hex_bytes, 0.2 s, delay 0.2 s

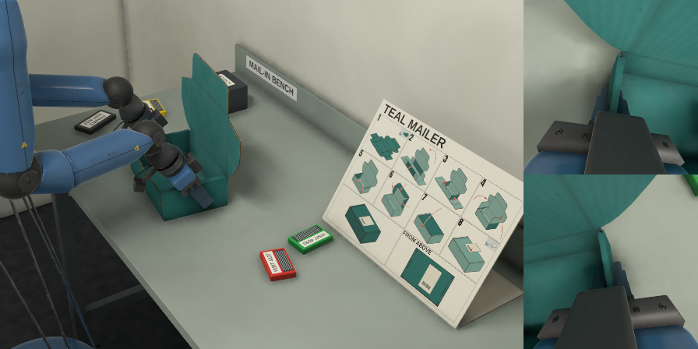R -120 1021 1485, 49 84 23, 41 1 -91, 16. L -220 1028 1696, 47 85 23, 43 0 -90, 14. Base. Camera 1055, 1 54 84, 100 -1 0

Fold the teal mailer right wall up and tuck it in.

7DA803834800800800E03800800800800800800E65800800800
